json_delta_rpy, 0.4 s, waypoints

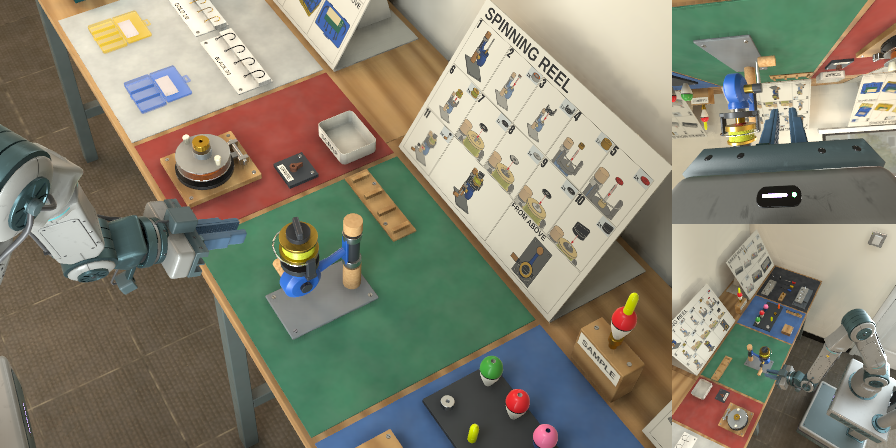R 521 239 130, 91 11 -41, -12 99 0, 13. Base. Camera 332 -583 1168, 25 58 -78, 92 -39 0

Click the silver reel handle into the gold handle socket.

{"arm": {"position": {"x": -3.7, "y": 6.4, "z": 8.0}, "rotation": {"roll": 0.1, "pitch": 0.4, "yaw": -0.3}}}
